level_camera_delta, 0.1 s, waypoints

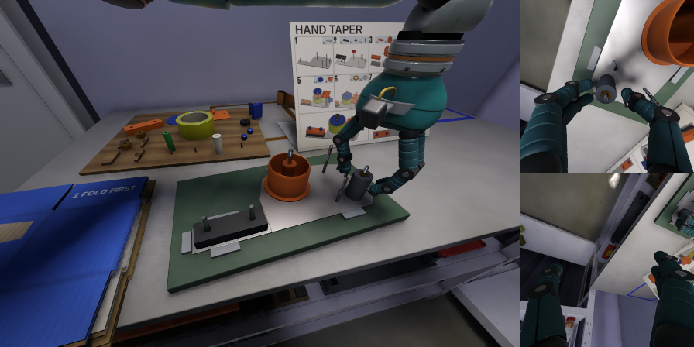R 331 -21 6, 26 94 22, -66 0 75, 126, tips 0 -75 146, 12 74 147, -12 74 147. L 169 185 219, 0 100 -2, -61 2 79, 40, tips 0 29 146, 12 -28 147, -12 -28 147. Base. Head 28 40. Camera 254, 0 64 77, 100 0 0

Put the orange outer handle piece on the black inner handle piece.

R499500500500499500500 L500500500500500500504t500502500i500497500m500497500 B500500500 E500500
